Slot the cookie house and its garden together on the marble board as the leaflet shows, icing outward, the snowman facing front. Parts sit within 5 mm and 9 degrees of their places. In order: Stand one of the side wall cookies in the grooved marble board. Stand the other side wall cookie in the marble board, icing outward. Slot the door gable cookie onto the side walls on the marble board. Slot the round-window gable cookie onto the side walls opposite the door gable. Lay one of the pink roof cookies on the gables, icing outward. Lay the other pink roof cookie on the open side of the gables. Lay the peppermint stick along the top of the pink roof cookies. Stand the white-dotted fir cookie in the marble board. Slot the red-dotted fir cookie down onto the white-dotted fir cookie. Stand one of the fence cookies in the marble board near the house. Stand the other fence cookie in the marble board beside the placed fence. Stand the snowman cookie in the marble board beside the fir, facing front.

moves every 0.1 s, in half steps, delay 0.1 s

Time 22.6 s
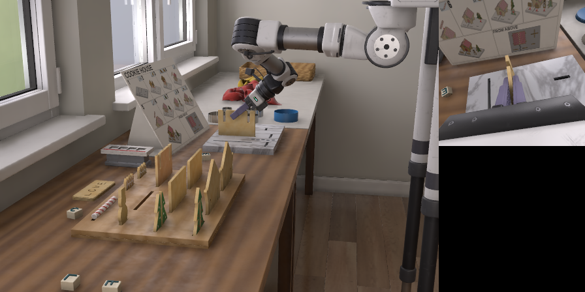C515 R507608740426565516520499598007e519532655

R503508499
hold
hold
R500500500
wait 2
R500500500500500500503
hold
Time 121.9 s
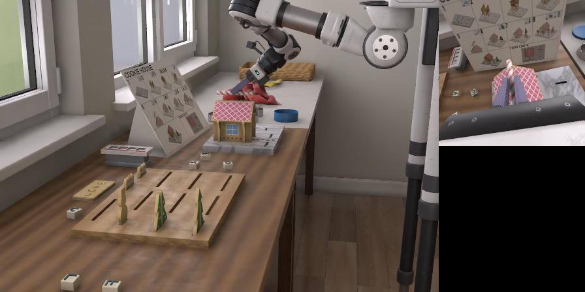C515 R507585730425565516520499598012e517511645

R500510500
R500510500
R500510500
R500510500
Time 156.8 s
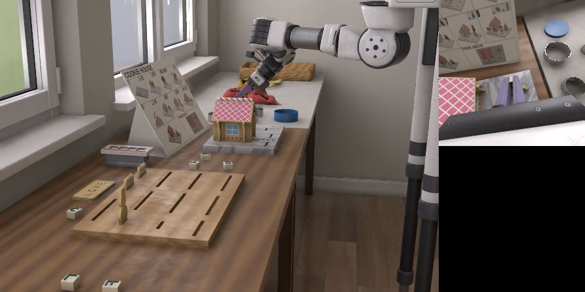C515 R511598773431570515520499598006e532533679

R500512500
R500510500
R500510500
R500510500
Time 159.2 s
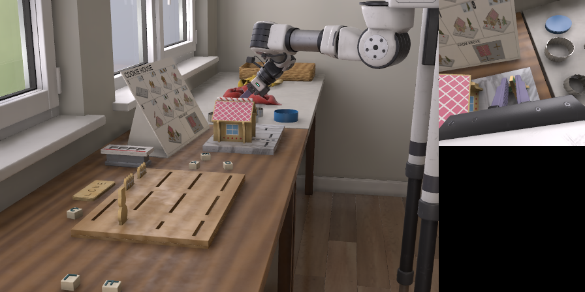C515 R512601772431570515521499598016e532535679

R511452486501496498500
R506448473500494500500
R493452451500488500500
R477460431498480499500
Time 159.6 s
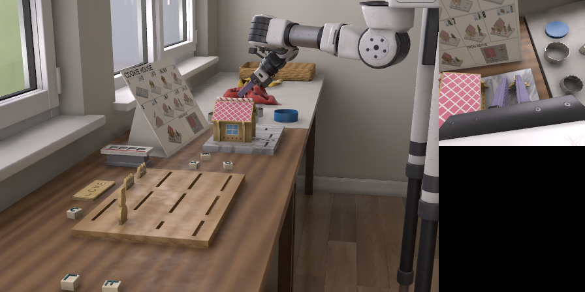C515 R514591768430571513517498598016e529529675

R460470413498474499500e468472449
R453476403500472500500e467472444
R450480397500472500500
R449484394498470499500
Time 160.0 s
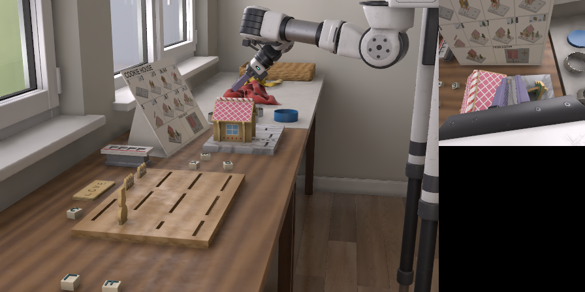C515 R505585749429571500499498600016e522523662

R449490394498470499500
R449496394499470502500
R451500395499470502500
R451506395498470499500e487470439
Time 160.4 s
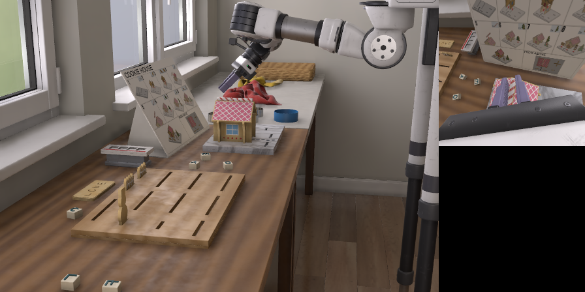C515 R495583726431571485477499597016e516521648

R450512397498470499500e490468441
R450516397500470500500
R452520396500470500500
R452520396500470500500
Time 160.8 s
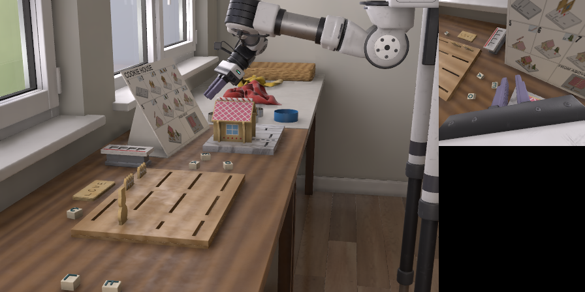C515 R484586704436571470457499590016e513518634

R454520397498472499500
R454522397498472499500
R454522397500472500500
R453520399500470500500
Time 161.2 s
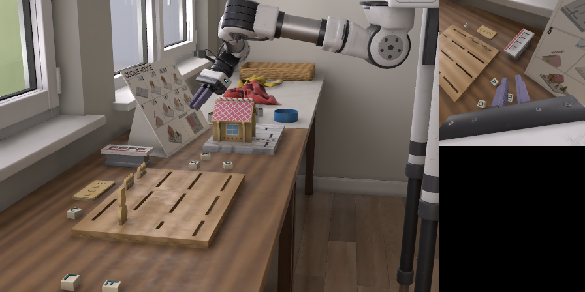C515 R474590682444571457438500579016e512520620

R453520399500470500500
R454520397500470500500
R454520397500472500500
R453520399500472500500
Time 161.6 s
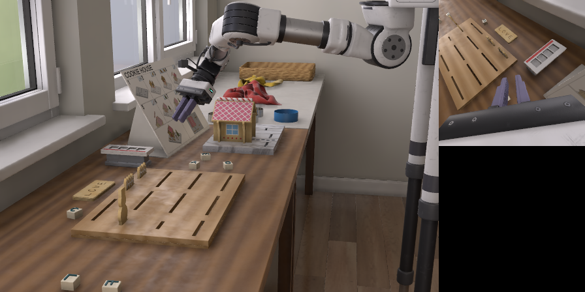C515 R466594662454571447424499565016e512521611

R453522399500472500500
R455522400500472500500
R456520398500470500500
R456520398500470500500
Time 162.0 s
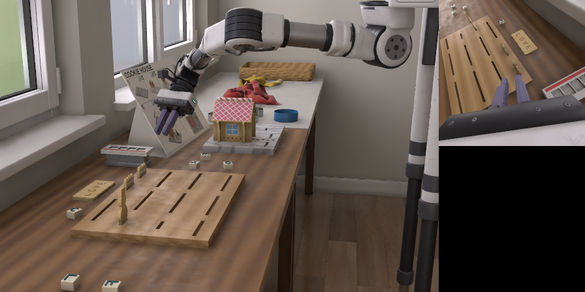C515 R454599638468572438411500546016e514525600

R456522401500472500500
R457522404500474500500
R464530415500478500500
R471536430499482502500
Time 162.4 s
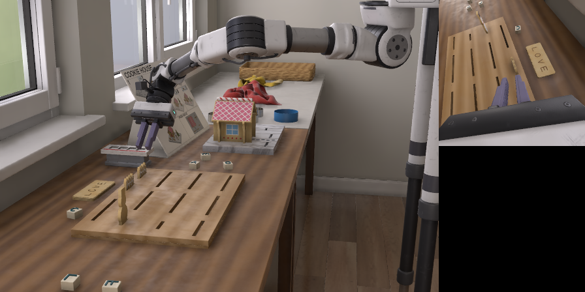C515 R445604617482572433403500526016e514531595

R479536451499488502500
R488530471
R495520485
R500510493500500500500
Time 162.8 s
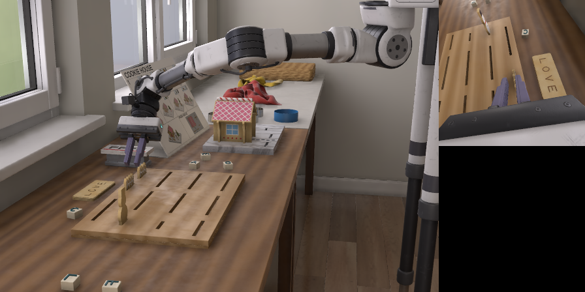C515 R442611607486571431402500519016e514535595

R498502499
hold
hold
hold
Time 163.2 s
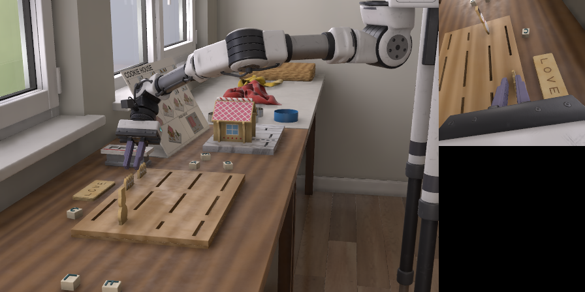C515 R441612607487571431402500519016e514536595

hold
R498504499
R496512495
R494524491
R493534488498502499500
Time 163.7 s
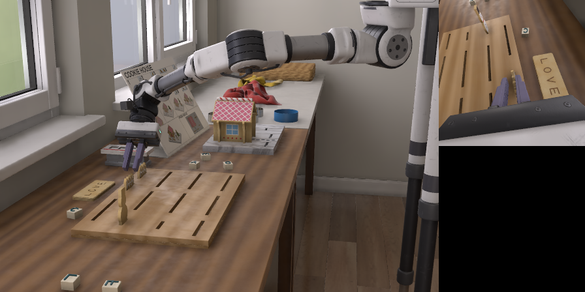C515 R441614606486571431402499519016e514537596

R494536487
R496532488
R498522492
R500512496
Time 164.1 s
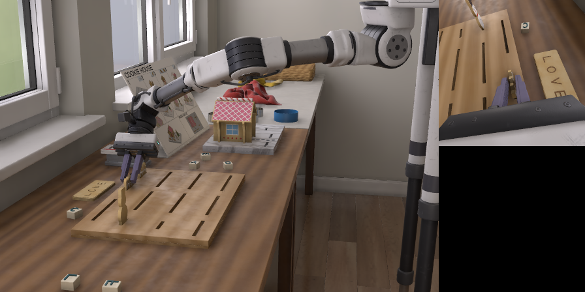C515 R440621603486571431402500520016e514541596

hold
R500502500
R500500500500500500491
R500500500
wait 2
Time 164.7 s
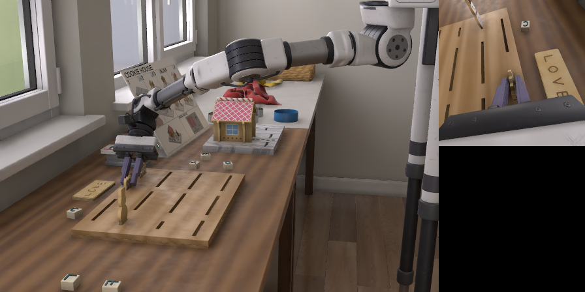C515 R440622603486571431402500520016e514542596

hold
hold
R500496500
R500492500
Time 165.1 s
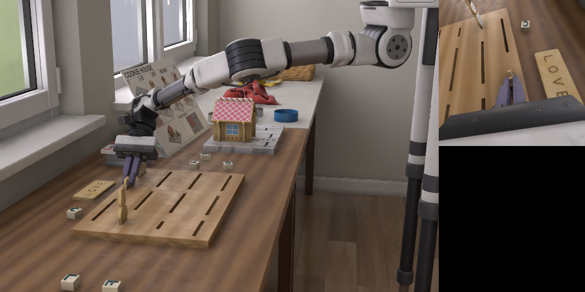C515 R440622603486571431402500520007e514541596

R500482500
R500470500
R502458501502502501500
R504452505503504499500
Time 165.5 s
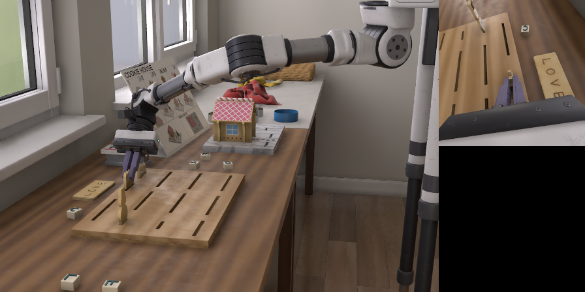C515 R440616603486571431402500520007e515538594

R510454514506512499500
R517464525508520498500
R525478532512526496500
R529488540513532494500
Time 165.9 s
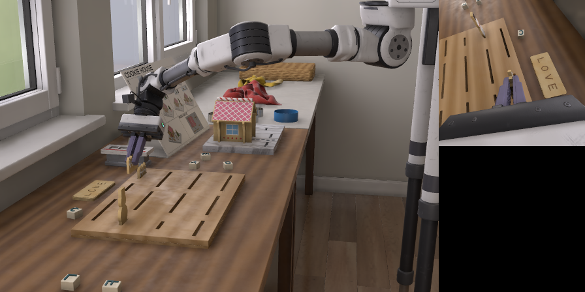C515 R443608608478575438406500533007e517530587

R531496544514534492500
R533496545513536491500
R533496545513536491500
R533496545513536491500
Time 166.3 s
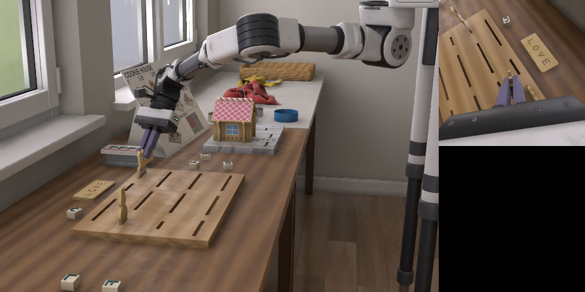C515 R450607618467582453418500557007e521525580

R536496544511536490500
R538496545511536490500
R536496547509536489500
R536494544509536489500
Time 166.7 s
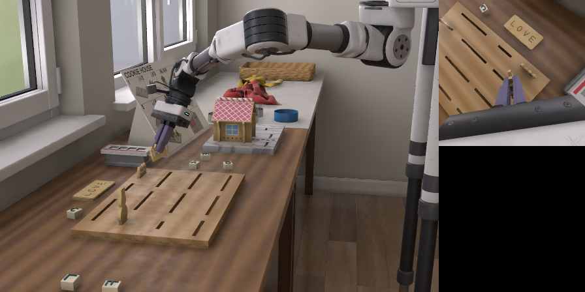C515 R458606628463588469436500577007e525523574

R538494545508536488500
R538494545506536490500
R538494548506538490500
R539494546504538490500
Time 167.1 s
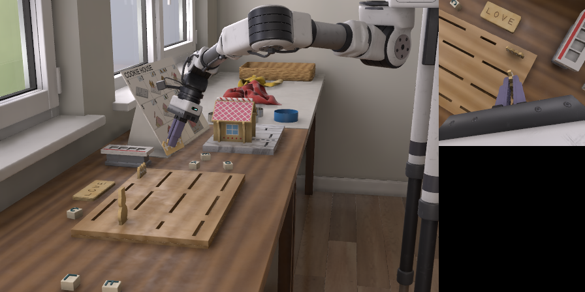C515 R466604638463592484459499591007e527521571

R540496545502538489500
R539494546503538492500
R539494546503538492500
R542494546502538494500
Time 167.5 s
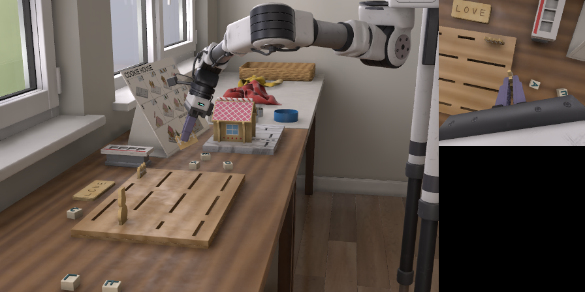C515 R475603648466594496487500599007e527520571

R542494546500538496500
R542492546500540496500
R541492547500540496500
R539492546499538497500
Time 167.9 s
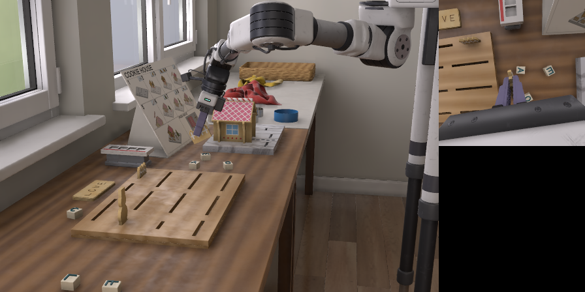C515 R484601658469595506516499599007e527519572

R540494545498538499500
R542494546500540500500
R541492547502540501500
R541492547502538501500
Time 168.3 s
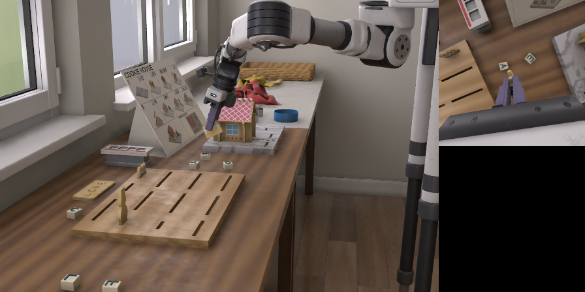C515 R493600667472595514544500590007e525519574

R540492545502538504500
R540492545504538505500e495492511
R539492546504538505500e493494515
R541492547504538505500
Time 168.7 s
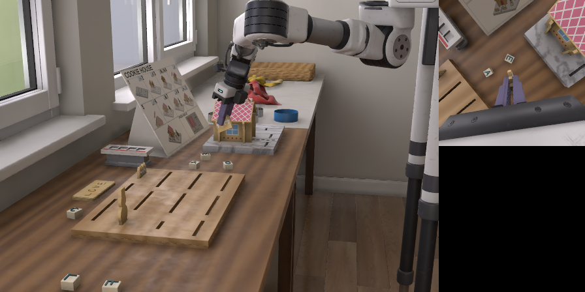C515 R501598677474593524567500574007e524518577

R542492546507538504500
R542492546507538504500
R540492545508538505500
R541492547508538505500
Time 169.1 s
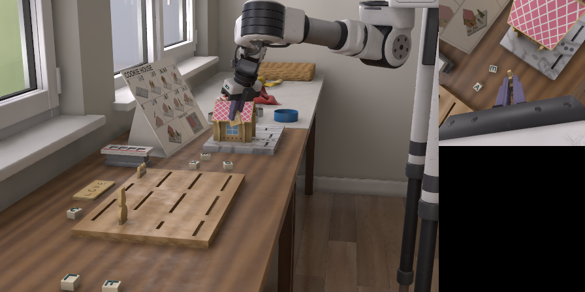C515 R510596687478591535585500552007e522519580

R542492546511538505500
R542492546512538503500
R540492545512538503500
R540494545512536503500
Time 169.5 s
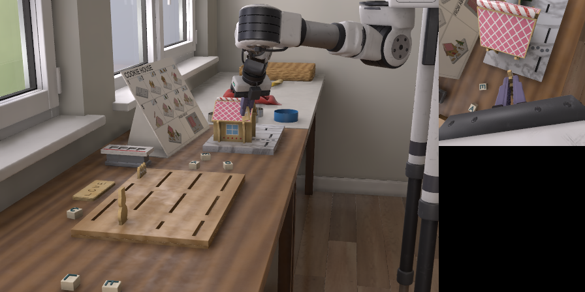C515 R519594697487587547596500526007e521522582

R543502544512536503500
R545512545513538501500
R543530544513536499500
R541548540513534499500
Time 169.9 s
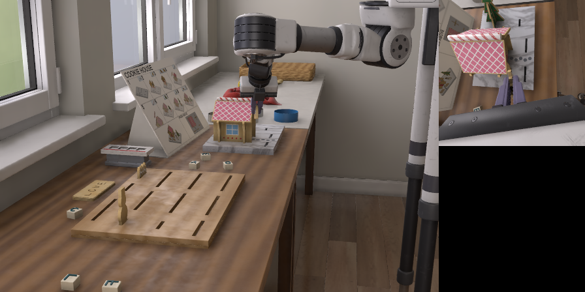C515 R528597707500582557600500499007e518529586

R535564534512530500500
R528570527510524499500
R518562516506516499500
R509548508503508499500
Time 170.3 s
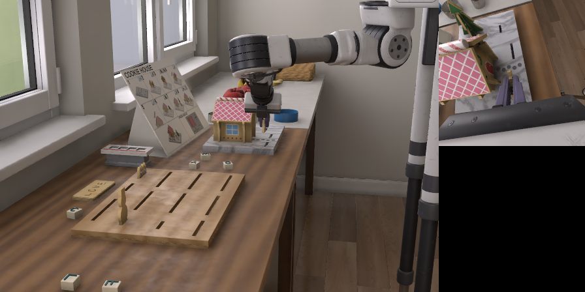C515 R534611713511578562598500481007e516540590

R503528502
R500512500
hold
hold
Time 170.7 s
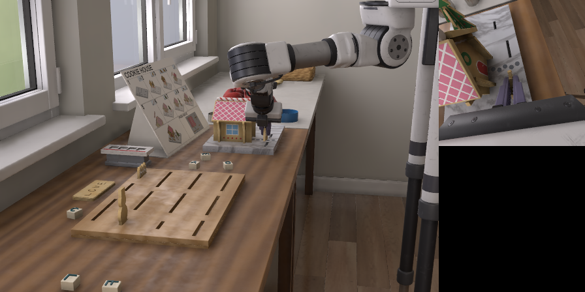C515 R534614713512578562598501481007e516543591

R500500500
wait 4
R503502499
R503504499499500497500
R503508499
R503510499
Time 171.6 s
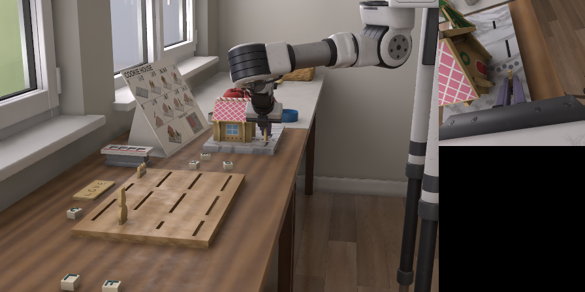C515 R535615713513578562598499481007e516544591

R503512499
R502510501
R502508504
R502506504503502499500
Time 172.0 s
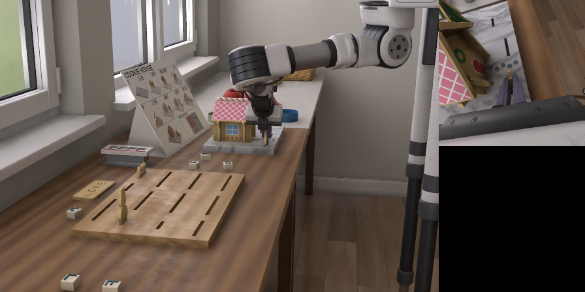C515 R535617713513578562598499481007e516545592

R501504503508502498500e504506490
R500502500514500497500
R500502500514500497500
R500502500511500498500
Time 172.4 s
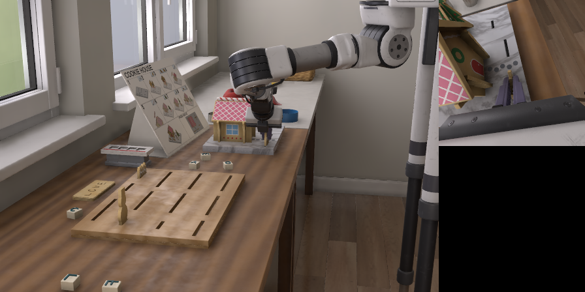C515 R535618713514573567598499480007e518548588

hold
R500502500503500499500
hold
hold
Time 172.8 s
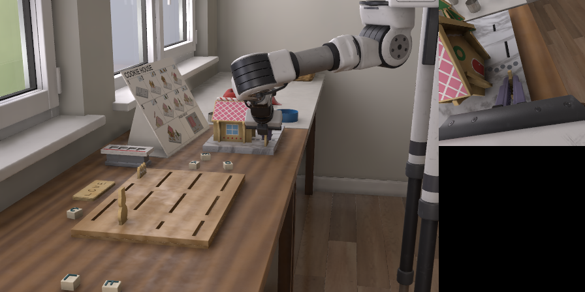C515 R535618713515570570598499480007e518549587

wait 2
R501504503
R502506501
R500500500
R500496500
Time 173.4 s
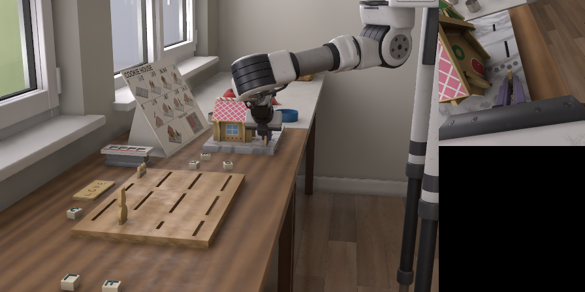C515 R535619713515570570598499480007e518550587

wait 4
R500500500500500500503
hold
hold
hold
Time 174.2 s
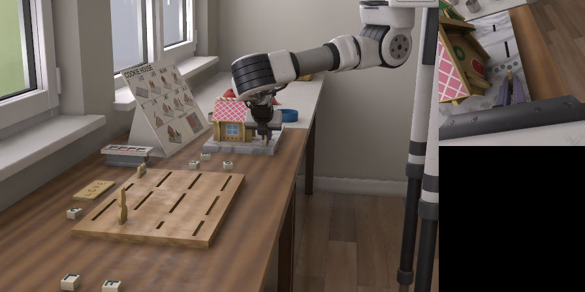C515 R535618713515570570598499480007e518549587

hold
hold
R500500500500500500506
hold
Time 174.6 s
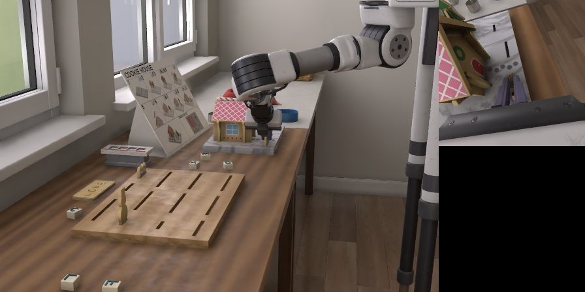C515 R535618713515570570598499480015e518549587

hold
hold
R500496500
R499490497
R498480492
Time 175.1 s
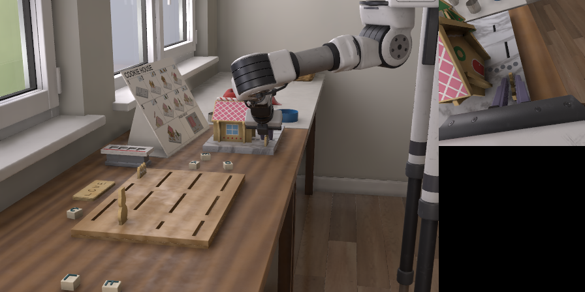C515 R535617713515570570598499480016e518549587

R495468485
R489452476
R480444468
R468448458
